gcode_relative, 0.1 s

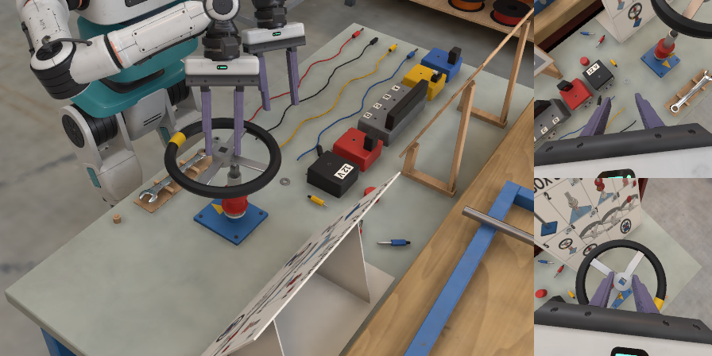R 565 -209 235, 31 -29 -91, -68 -73 0, 41. L 473 51 160, 38 -18 -91, -44 -90 0, 56. Base. Camera 1226 -820 997, -49 54 -68, 72 69 3

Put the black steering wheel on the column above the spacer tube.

T1 G91 G1 X-3.2 Y11.6 Z-5.0 A0.0 B-0.2 C-3.4 S31.3
